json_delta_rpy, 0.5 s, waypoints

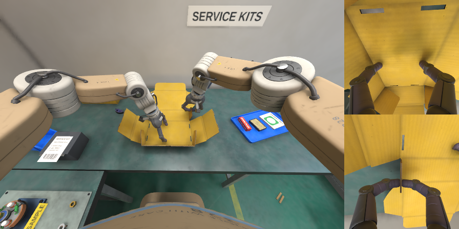R 556 -103 855, 20 8 -98, 1 100 8, 0, tips 0 -9 129, 0 6 129. L 443 36 818, 0 -31 -95, 100 -1 0, 84, tips 0 48 146, 0 -52 145. Base. Head 0 48. Camera 103 1 1333, 67 0 -75, 0 -100 0

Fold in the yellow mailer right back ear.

{"right": {"position": {"x": -55.0, "y": -0.1, "z": 0.0}, "rotation": {"roll": 0.2, "pitch": -0.1, "yaw": 0.0}, "thumb": {"thumb_x": 0.0, "thumb_y": 10.4, "thumb_z": -6.9}, "index": {"index_x": 0.0, "index_y": -15.6, "index_z": -10.2}}, "left": {"position": {"x": -2.0, "y": 1.8, "z": -10.0}, "rotation": {"roll": 0.3, "pitch": 0.5, "yaw": 0.1}, "grip": 0.65, "thumb": {"thumb_x": 0.0, "thumb_y": 0.4, "thumb_z": 0.8}, "index": {"index_x": 0.0, "index_y": 3.5, "index_z": 2.0}}, "base": {"forward": 0.3, "left": 0.1, "turn_left": 0.0}}
